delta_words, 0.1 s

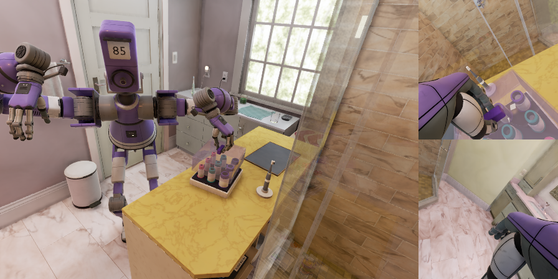R -517 332 625, 0 100 0, 14 0 -99, 96, tips 15 -12 123, 21 106 124, 4 106 125, -13 107 122. L 88 456 792, 0 100 0, -90 0 44, 11, tips 15 -34 124, 23 -60 125, 6 -59 125, -10 -43 56. Base. Camera 621, 4 47 88, 100 -8 0

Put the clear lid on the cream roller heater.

R right 0 L down 27 away 1 tipaway 0 close 11t502484495i500507498m500508496r500500500 B500500500
